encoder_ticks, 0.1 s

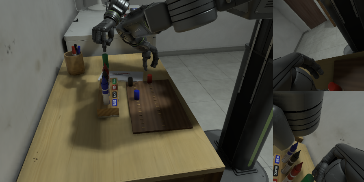R joints 93 38 -121 96 48 -2 47, 563 -41 926, 16 36 -92, 58 72 38, 0, tips 18 37 67, 15 40 105, 5 36 63, -8 34 56, -19 32 50. L joints 76 12 -106 82 118 -62 -87, 387 -54 834, 0 0 -100, 80 59 0, 30, tips 12 -18 105, 20 -61 106, 6 -61 105, -9 -34 55, -18 -33 50. Torso joints 738. Base. Camera 555 682 1195, -13 -83 -54, -99 16 -1
3102,2483,674,3144,2598,2030,2583,0,18,37,67,15,40,105,5,36,63,-8,34,56,-19,32,50,2915,2187,844,2979,3394,1345,1059,30,12,-18,105,20,-61,106,6,-61,105,-9,-34,55,-18,-33,50,738,0,0,2048

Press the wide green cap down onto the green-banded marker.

3100,2482,675,3144,2597,2030,2583,0,18,37,67,15,40,105,5,36,63,-8,34,56,-18,32,50,2915,2187,844,2979,3394,1345,1059,31,13,-18,105,20,-61,106,6,-61,105,-9,-34,56,-18,-33,50,738,0,0,2048
